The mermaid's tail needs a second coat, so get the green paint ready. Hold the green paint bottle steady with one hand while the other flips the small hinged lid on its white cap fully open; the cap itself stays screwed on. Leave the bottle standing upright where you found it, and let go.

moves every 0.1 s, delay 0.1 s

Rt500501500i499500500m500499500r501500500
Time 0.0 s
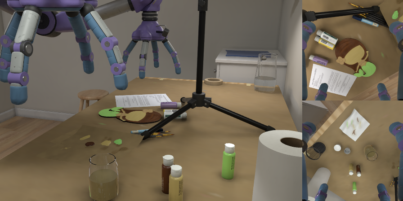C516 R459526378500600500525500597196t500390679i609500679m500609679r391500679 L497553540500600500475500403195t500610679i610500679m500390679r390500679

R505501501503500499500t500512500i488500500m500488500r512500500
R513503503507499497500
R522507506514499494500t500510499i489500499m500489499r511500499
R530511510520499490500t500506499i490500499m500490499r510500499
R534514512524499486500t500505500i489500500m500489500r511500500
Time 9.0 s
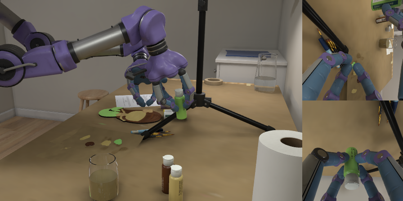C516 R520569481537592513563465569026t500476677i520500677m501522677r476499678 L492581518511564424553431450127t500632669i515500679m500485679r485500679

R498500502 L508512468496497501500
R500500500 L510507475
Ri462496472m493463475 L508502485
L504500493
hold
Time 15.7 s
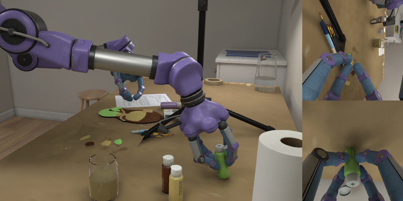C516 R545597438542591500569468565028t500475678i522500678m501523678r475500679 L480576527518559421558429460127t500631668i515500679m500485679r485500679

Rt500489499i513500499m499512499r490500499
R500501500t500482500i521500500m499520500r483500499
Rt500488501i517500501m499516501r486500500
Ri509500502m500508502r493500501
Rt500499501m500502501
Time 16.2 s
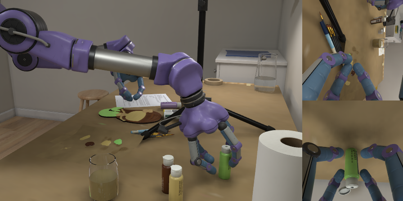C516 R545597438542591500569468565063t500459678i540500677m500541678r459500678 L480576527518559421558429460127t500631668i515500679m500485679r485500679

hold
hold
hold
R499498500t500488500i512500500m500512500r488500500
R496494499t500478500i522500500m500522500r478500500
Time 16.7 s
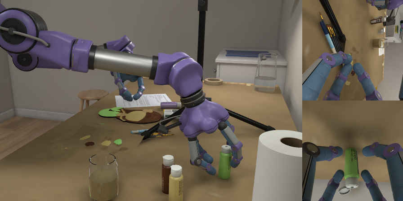C516 R545597438542591500569468565066t500457679i542500679m500543679r458500679 L480576527518559421558429460127t500631668i515500679m500485679r485500679

R493490498i520500500
R489486497
R485481497
R480475496
R476468495
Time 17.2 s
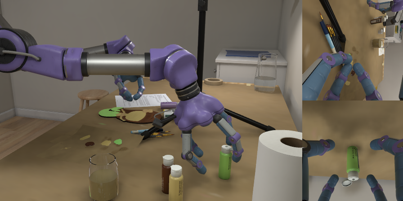C516 R541591437542591499569468565109t500436679i564500679m500564679r436500679 L480576527518559421558429460127t500631668i515500679m500485679r485500679

R472465494
R472464494
R473465494
R476468494
R479472495
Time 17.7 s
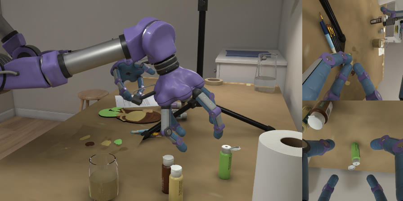C516 R527573435543590499569468565110t500436679i564500679m500565679r436500679 L480576527518558421558429461127t500631668i515500679m500485679r485500679

R485479496
R490486497
hold
R499498500
hold
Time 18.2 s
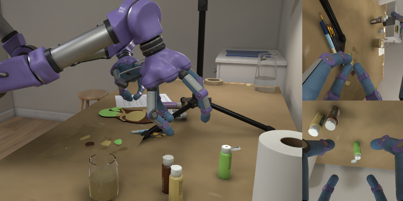C516 R519563433543590499569468565110t500436679i564500679m500565679r436500679 L480576527518559421558429460127t500631668i515500679m500485679r485500679

R500500500
hold
hold
hold
hold
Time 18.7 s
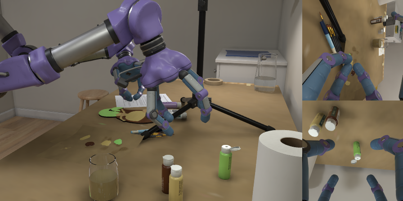C516 R519563433542591500569468565110t500436679i564500679m500565679r436500679 L480576527518559421558429460127t500631668i515500679m500485679r485500679

hold
hold
hold
hold
hold
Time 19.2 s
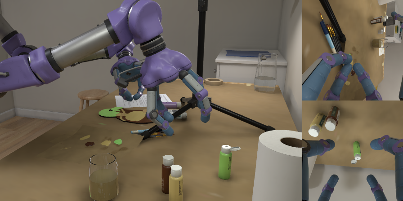C516 R519563433542591500569468565110t500436679i564500679m500565679r436500679 L480576527518559421558429460127t500631668i515500679m500485679r485500679

done
